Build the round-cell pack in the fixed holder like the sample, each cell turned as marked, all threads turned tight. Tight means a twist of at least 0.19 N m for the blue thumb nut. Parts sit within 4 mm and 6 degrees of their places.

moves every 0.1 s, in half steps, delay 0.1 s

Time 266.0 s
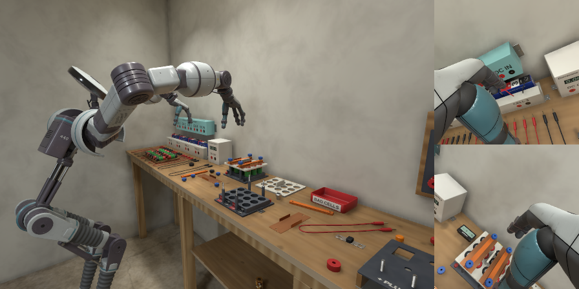C512 R519539561500600501564500576119t521486652i530630654m506630655e430491453 L439546660500600500436500423119t522514652i530370654m506370654e328507705

hold
B500499500
B499497500
B498494499
B497491499
B496487499
B495484499
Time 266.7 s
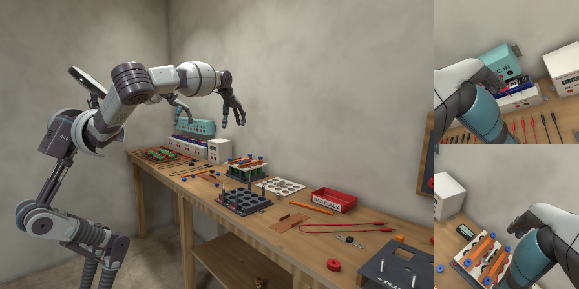C512 R520539559500600501565500576119t521486652i530630654m506630655e431491451 L440546658501600500436500423119t522514652i530370654m506370654e330507703

B494482498
B493479498
B492477498
B491474498
B490472497
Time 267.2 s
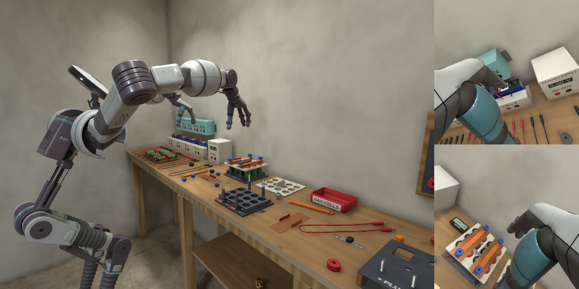C512 R526539548500600501565500576119t521486652i530630654m506630655e436491441 L447546648500600500435500424119t522514652i530370654m506370654e336507694

B490470497
B489468497
B489466497
B488464497
B488463497
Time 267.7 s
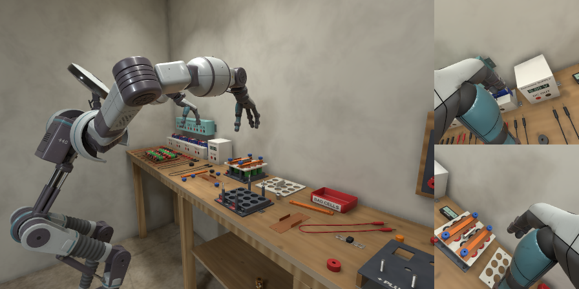C512 R536539529500600501566500575119t521486652i530630654m506630655e445491421 L458546630500600500434500425119t522514652i530370654m506370654e350507675

B487462497
B487461496
B487461496
B487460496
B487460497
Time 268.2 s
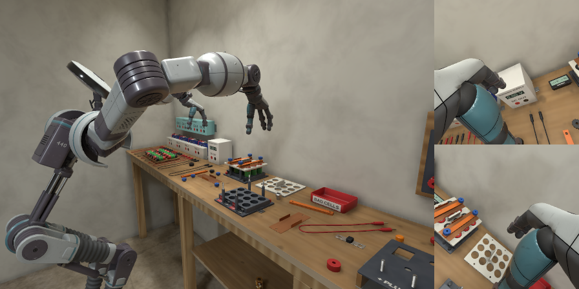C512 R546539509500600501567500574119t521486652i530630654m506630655e453491404 L469546611500600500433500425119t522514652i530370654m506370654e360507659

B487460497
B487461496
B487462496
B487462497
B487463497
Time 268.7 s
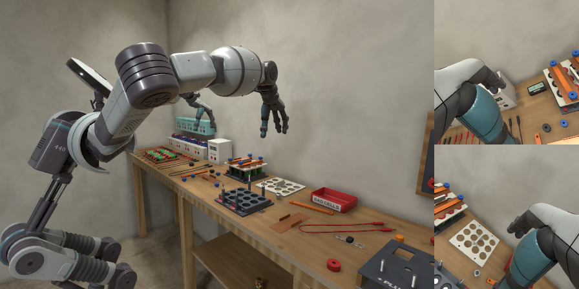C512 R557539486500600501568500573119t521486652i530630654m506630655e463491383 L482546589500600500432500426119t522514652i530370654m506370654e373507639

B488465497
B489466497
B490468497
B490470497
B490472497
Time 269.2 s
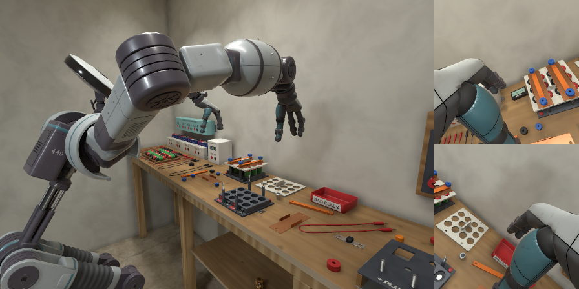C512 R567539464500600501569499573119t521486652i530630654m506630655e472491361 L493546568500600500431500427119t522514652i530370654m506370654e386507618

B491474498
B492477498
B493480498
B495482498
B496485499
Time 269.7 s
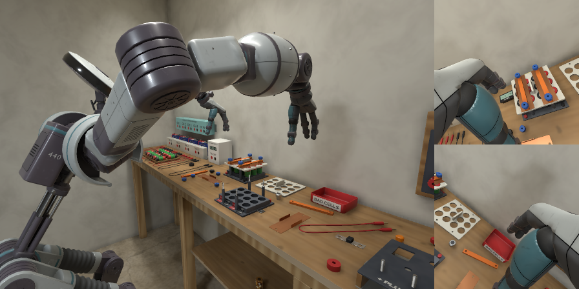C512 R573539451500600501569499572119t521486652i530630654m506630655e477491350 L500546556500600500431500428119t522514652i530370654m506370654e392507608

B496488499
B497491499
B498494499
hold
hold
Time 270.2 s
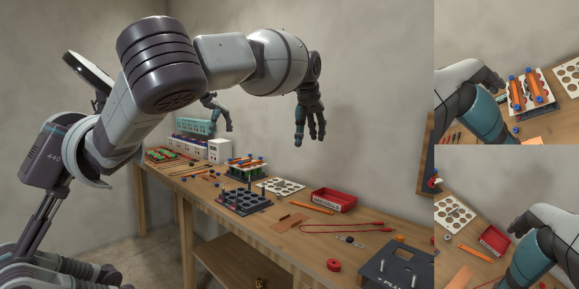C512 R576539445500600501570499572119t521486652i530630654m506630655e479491344 L503546550500600500431500428119t522514652i530370654m506370654e396507602

hold
hold
hold
hold
hold
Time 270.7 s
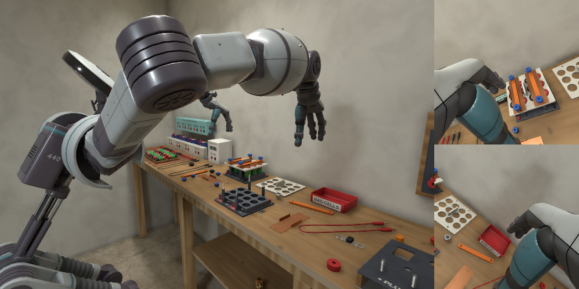C512 R576539445500600501570500572119t521486652i530630654m506630655e479491344 L503546550500600500431500428119t522514652i530370654m506370654e396507603

Li498500500m500512500
Li495500500m500541491
Li493500499m501566465
Li494500499m502559445
Lm500532456
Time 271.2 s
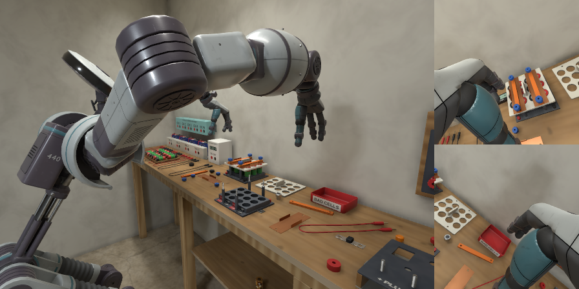C512 R576539445500600501570500572119t521486652i530630654m506630655e479491344 L503546550500600500431500428094t521514652i525371653m508426633e396507603

Lm501510473
Lm501502489
hold
hold
hold
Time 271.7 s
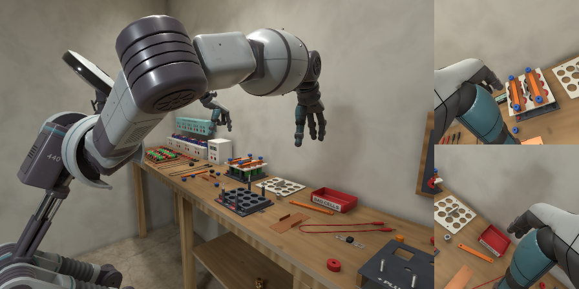C512 R576539445500600501570500572119t521486652i530630654m506630655e479491344 L503546550500600500431500428085t522514652i522371653m508445594e396507603

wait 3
L487496512503504500500t500498501i500509502
L473492527506512498500t500495501i500513502
L451490551509520496500t500492501i500514501
L430492571514526495500t500489501i500512500e398512550
L418498585516530495500t500488501i500510500e373514553
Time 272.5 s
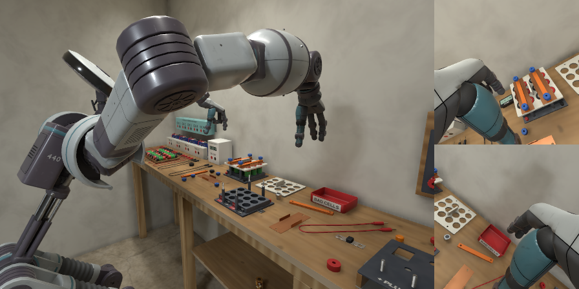C512 R576539445500600501570499572119t521486652i530630654m506630655e479491344 L494544560503600507422507438069t522506654i522387654m508445593e381509610

L413506588516532495500i500510500e362530552
L412516589516534495500t499495498i499511500e353544546
L412520589516534495500t499494499i499511500e346548536
L412522589516532495500t500492499i500511500e340550525
L410524591516532495500t500490500i501511500e342554511
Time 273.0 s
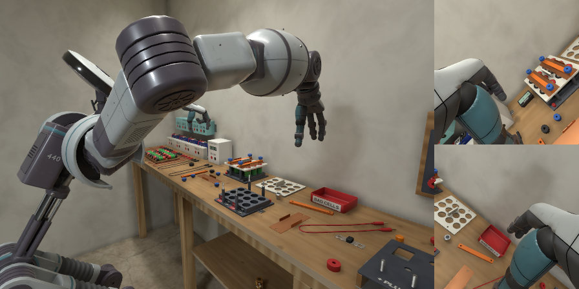C512 R576539445500600501570499572119t521486652i530630654m506630655e479491344 L473547582511597520408518464050t521494653i521402654m508445593e350517620

L410526591518534497500t500489500i500506500e341556500
L412528589518534497500t500489500i500504500e345554487
L413528591516532495500t500489500i500504500e349546474
L413530591516532495500t500489500e355544465
L413532591516534495500t500498500e365542458
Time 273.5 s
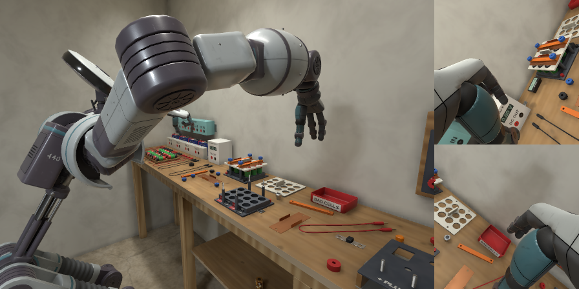C512 R576539445500600501570499572119t521486652i530630654m506630655e479491344 L447555609524591532403525501027t521477653i522412654m508446593e300533617

L413530591516534495500t501488498i502515497m500500497e379530453
L415532587516532495500t501500500i500501500m501500500e392524450
L420530584516530495500t500497501m500500501
L423532581516530495500
L423530581516530495500
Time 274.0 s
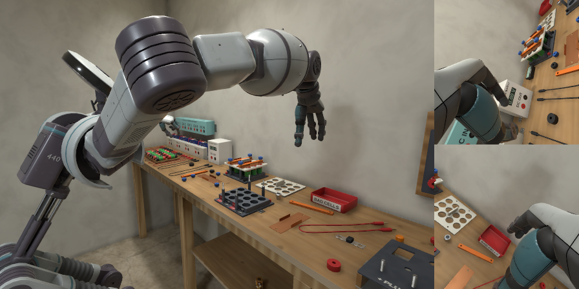C512 R576539445500600501570499572119t521486652i530630654m506630655e479491344 L427562630538585537409527530021t522472653i523415654m509446593e276539606

L425532580515528497500
L425532580516528498500i500499500
L425534580518530497500
L421534585518532497500
L416536589518534497500
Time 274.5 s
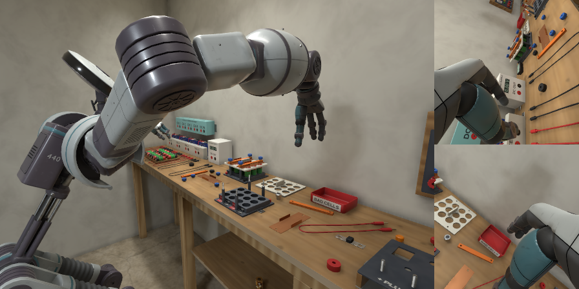C512 R576539445500600501570499572119t521486652i530630654m506630655e479491344 L404572654552577537424523560021t522471654i523413654m508445593e263543597

L415540590518534497500
L416542591516530495500
L417542590515524497500e516504515
L417544590512518499500e521502519
L421544588506510501500e528504522
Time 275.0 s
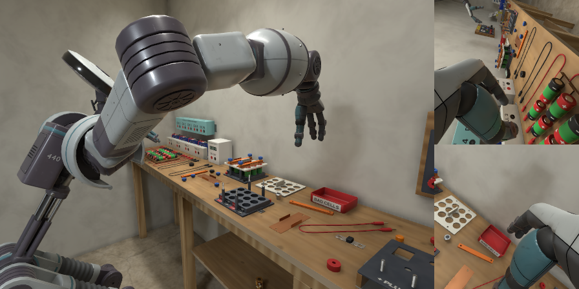C512 R576539445500600501570499572119t521486652i530630654m506630655e479491344 L384581676564570532441517579021t521471654i523413654m508445593e264544598

L421546588502504503500e531508522
L422550587e536510526
L424556583e542514526
L431558575e549516533
L441558565e550522528
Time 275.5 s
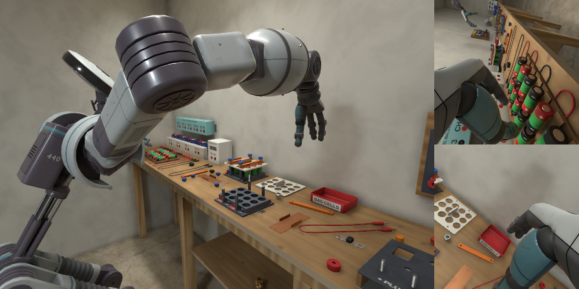C512 R576539445500600501570499572119t521486652i530630654m506630655e479491344 L360595701565569531444516581021t521471654i523413654m508445593e276548606

L460546547e543526525
L476534528e529522516
L491518511
hold
hold
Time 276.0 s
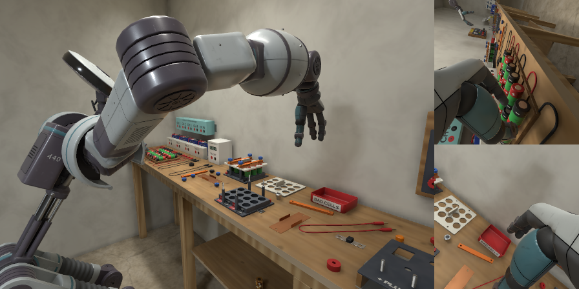C512 R576539445500600501570500572119t521486652i530630654m506630655e479491344 L354603708565570531444516581021t521471654i523413654m508445593e283552610

hold
L500508497501500502500
L501514494502500503500
L498522491504500505500e487512492
L498528491e490514493
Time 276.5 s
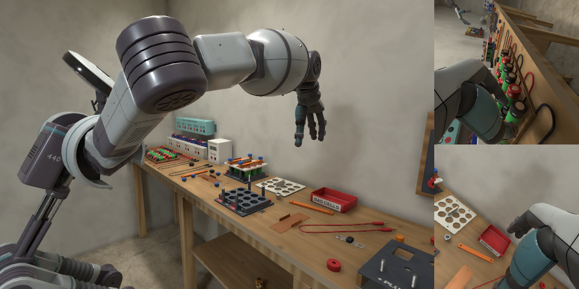C512 R576539445500600501570500572119t521486652i530630654m506630655e479491344 L354605707563570532444513582021t521471654i523413654m508445593e282552609

L498526494503500500500e493510498
L499518498t500497499e498508501
L500508500t500493499i500503500
L500506500t500494500i500499501
Li500499500
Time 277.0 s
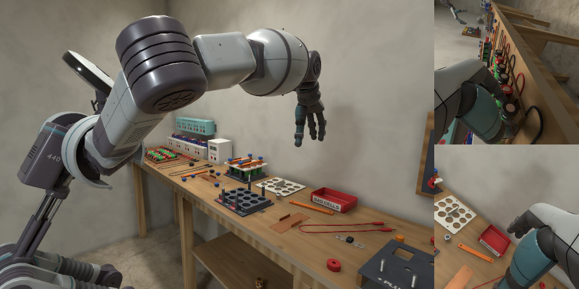C512 R576539445500600501570500572119t521486652i530630654m506630655e479491344 L353609706563570533444512582017t522467653i522414655m508445593e280555608

L501506502t500497500
Lt500496500i500499500
Lt500496500
Lt500496500
Lt500495499i501506499m500500499
Lt502481494i503520495m500500496
